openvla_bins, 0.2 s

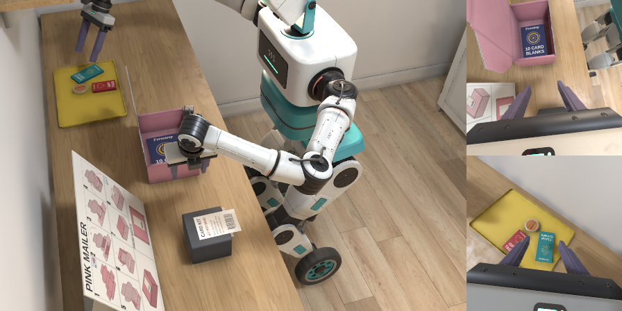R -536 -371 1882, -39 86 34, -72 -51 47, 77. L -123 43 1424, -12 38 92, 96 -20 21, 70. Base. Camera 1199, 1 -70 -72

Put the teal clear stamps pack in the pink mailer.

120 132 138 123 131 131 153 128 128 128 128 128 128 140 128 128 128
